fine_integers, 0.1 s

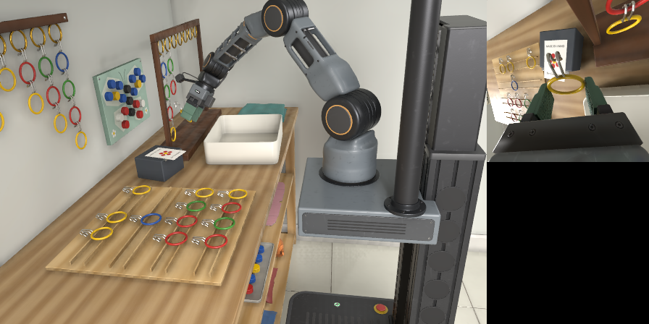R 577 -220 178, 48 33 -82, 4 -93 -35, 54. Base. Camera 96 1028 580, 22 -89 -40, -98 -21 -7
57690,-22015,17771,-26925,728,-6939,5445,0,0,0

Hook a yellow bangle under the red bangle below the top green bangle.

58095,-27516,18721,-27386,593,-8834,4997,-1,0,-1
